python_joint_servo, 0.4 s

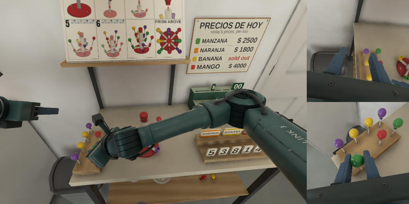R joints 84 9 -101 109 -144 49 60, 403 172 112, 41 65 -64, 87 -49 6, 24. L joints 74 87 -65 130 -113 55 39, 470 316 236, 75 -16 -64, -20 -98 1, 46. Torso joints 375. Base. Head -5 35. Camera 117 -7 500, 81 -7 -58, -8 -100 0
right.servo_j([1.474, 0.153, -1.764, 1.904, -2.511, 0.862, 1.045])
right.gripper.move(0.024)
left.servo_j([1.297, 1.524, -1.138, 2.274, -1.977, 0.966, 0.679])
left.gripper.move(0.046)
torso.move(0.375)
base.move(0.000, 0.000, 0.000)
head.move(-0.083, 0.614)

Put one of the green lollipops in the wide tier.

right.servo_j([1.568, 0.304, -1.811, 2.142, -2.602, 1.114, 1.120])
right.gripper.move(0.019)
left.servo_j([1.307, 1.522, -1.130, 2.271, -1.961, 0.980, 0.671])
torso.move(0.370)
